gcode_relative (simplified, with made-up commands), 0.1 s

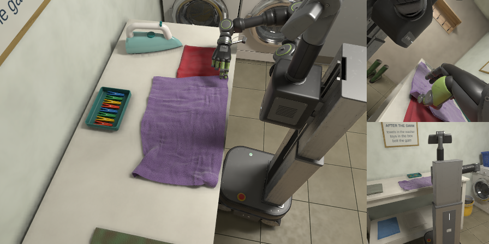R 308 -145 670, -7 53 -85, -11 84 53, 44, tips 16 20 113, 26 80 114, 7 80 114, -12 47 63, -26 44 58. Camera 191 685 1560, 20 -51 -84, -95 -32 -3

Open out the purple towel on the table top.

G91 G1 X6.1 Y-5.2 Z12.3 A-3.3 B-0.6 C-0.5 S44.1
